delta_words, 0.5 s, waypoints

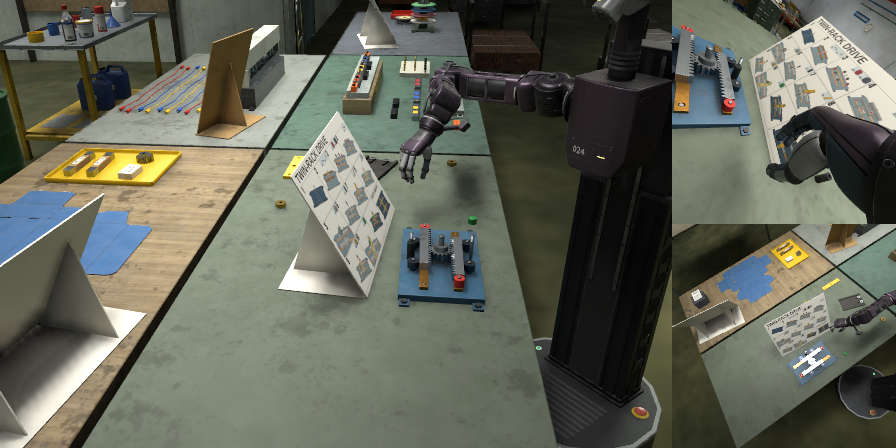R 191 626 1450, -3 100 -8, -80 -7 -59, 32, tips 12 17 105, 20 61 105, 5 62 105, -8 33 56, -18 33 50. Base. Camera 739, -1 46 89, 100 2 0

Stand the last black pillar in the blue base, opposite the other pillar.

R left 93 down 1 away 99 tipnear 2 cw 31 tipright 4 open 1t500501499i500500500m500500500r500500500l501500500
